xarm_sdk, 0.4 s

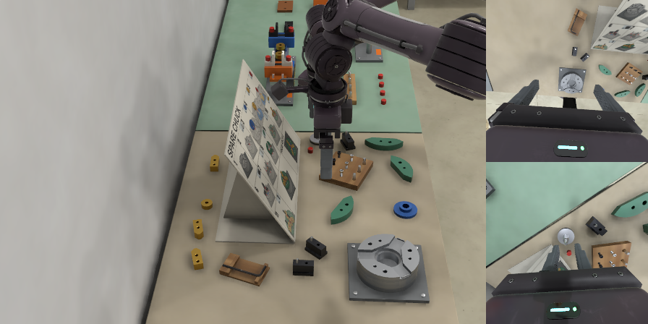R 517 -465 91, 0 1 -100, -89 45 0, 30. L 506 80 368, 0 0 -100, 0 -100 0, 110. Base. Camera 526 1139 1161, 10 -79 -61, -99 -9 -5
right.set_servo_cartesian([516.5, -464.6, 91.5, 179.7, 0.2, -117.0])
right.set_gripper_position(231)
left.set_servo_cartesian([505.8, 79.7, 367.7, -179.9, 0.1, 0.0])
left.set_gripper_position(850)
base.move(0.0, 0.0, 0.0)

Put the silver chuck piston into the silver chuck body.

right.set_servo_cartesian([516.6, -465.3, 87.2, 180.1, 0.0, -117.3])
left.set_servo_cartesian([505.9, 79.8, 367.7, -179.9, 0.1, 0.0])
base.move(-0.1, 0.0, 0.0)
